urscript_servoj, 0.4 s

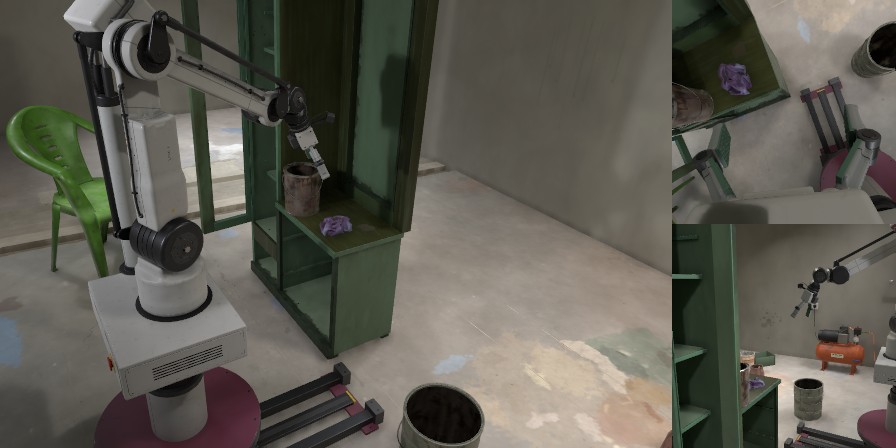R joints -22 -1 118 -11 67 -143, 561 173 898, 43 -1 -90, -20 -97 -9, 126. Torso joints 93. Camera -229 -1144 1521, 48 74 -47, 85 -53 4
servoj([-0.3895, -0.0138, 2.0553, -0.1838, 1.1691, -2.4880])
rq_move(0)
set_torso([0.093])

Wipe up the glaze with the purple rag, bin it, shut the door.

servoj([-0.4611, 0.2243, 2.2951, -0.1922, 1.0696, -2.5966])
